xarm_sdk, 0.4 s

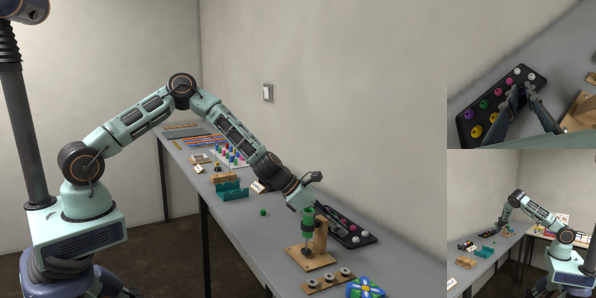R 613 -446 28, 50 -57 -65, -75 -66 0, 18. Base. Camera -106 -868 516, 56 77 -30, 80 -59 -3
arm.set_servo_cartesian([613.0, -445.7, 27.9, 179.8, -49.7, -48.7])
arm.set_gripper_position(111)
base.move(0.0, 0.0, 0.0)

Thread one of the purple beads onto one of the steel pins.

arm.set_servo_cartesian([611.8, -442.5, 52.1, 179.9, -49.7, -48.7])
arm.set_gripper_position(91)
base.move(0.1, 0.2, 0.0)
